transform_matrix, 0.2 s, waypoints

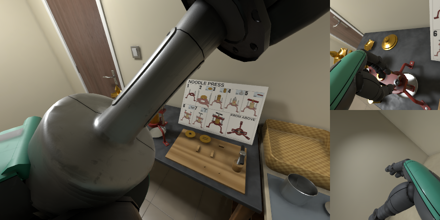R 386 -449 377, 71 70 11, 67 -71 21, 96, tips 15 -12 123, 21 106 124, 4 106 125, -13 107 122, -28 104 102. L 386 512 238, 1 0 -100, -40 -92 -1, 20, tips 15 -29 125, 24 -64 125, 6 -64 125, -10 -40 66, -21 -39 60. Base. Head 52 29. Camera 103 71 520, 49 69 -53, 78 -62 -8
right matrix: -0.227 0.668 0.709 0.386 0.071 -0.715 0.696 -0.449 0.971 0.209 0.115 0.377; gripper: 0.096; thumb: 0.015 -0.012 0.123; index: 0.021 0.106 0.124; middle: 0.004 0.106 0.125; ring: -0.013 0.107 0.122; little: -0.028 0.104 0.102
left matrix: 0.918 -0.397 0.005 0.386 -0.397 -0.918 0.004 0.512 0.003 -0.005 -1.000 0.238; gripper: 0.020; thumb: 0.015 -0.029 0.125; index: 0.024 -0.064 0.125; middle: 0.006 -0.064 0.125; ring: -0.010 -0.040 0.066; little: -0.021 -0.039 0.060
base: 0.000 0.000 0.000
head: 0.901 0.502

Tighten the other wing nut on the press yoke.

right matrix: -0.227 0.668 0.709 0.385 0.071 -0.714 0.696 -0.449 0.971 0.209 0.115 0.376
left matrix: 0.960 -0.281 0.005 0.388 -0.281 -0.960 0.002 0.506 0.004 -0.004 -1.000 0.237; thumb: 0.015 -0.029 0.124
